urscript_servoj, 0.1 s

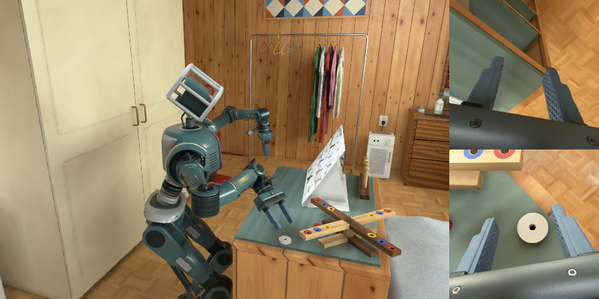R joints 93 76 -95 138 -136 103 105, 403 -383 920, 49 -54 -68, -74 -67 0, 58. L joints 106 66 -89 123 -84 98 -113, 387 272 959, 14 5 -99, -16 99 2, 44. Torso joints 293. Base. Camera 245 -1464 1544, -4 95 -31, 100 4 -1
servoj([1.6199, 1.3301, -1.6502, 2.4149, -2.3712, 1.8048, 1.8335]) # right
rq_move(120) # right
servoj([1.8562, 1.1506, -1.5471, 2.1529, -1.4587, 1.7087, -1.9754]) # left
rq_move(152) # left
set_torso([0.293])
set_base([0.000, 0.000, 0.0000])

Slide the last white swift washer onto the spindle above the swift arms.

servoj([1.6169, 1.3356, -1.6501, 2.4225, -2.3694, 1.8071, 1.8343]) # right
set_base([0.000, 0.000, -0.0002])
